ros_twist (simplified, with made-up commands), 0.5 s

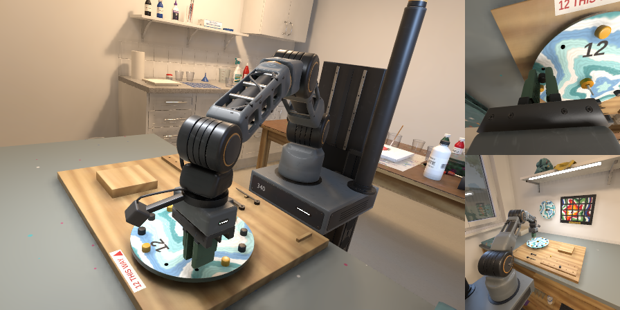R 613 207 79, 0 0 -100, 0 -100 0, 14. Base. Camera 858 517 393, -64 -69 -33, -75 65 12

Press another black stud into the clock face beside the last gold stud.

twist: {linear: {x: 0.002, y: -0.001, z: -0.012}, angular: {x: 0.00, y: 0.00, z: 0.00}}
gripper: {position: 0.000}
cmd_vel: {linear: {x: 0.000, y: 0.000}, angular: {z: 0.000}}
